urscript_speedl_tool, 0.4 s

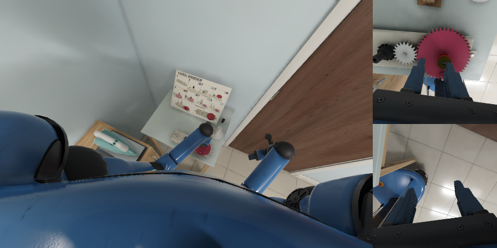R 411 744 176, 1 99 11, 100 -2 8, 68. L 97 811 283, -1 100 3, 85 3 -53, 36. Base. Head 9 62. Camera 905, 0 88 47, 100 0 0

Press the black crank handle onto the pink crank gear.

speedl(in_tool([0.209, -0.052, 0.083, 0.30, 0.28, -0.54]), a=5) # right
rq_move(135) # right
speedl(in_tool([-0.046, -0.219, -0.025, 0.35, 0.28, -0.61]), a=5) # left
rq_move(157) # left
set_base([0.000, 0.000, 0.000])
set_head([0.00, 0.00])
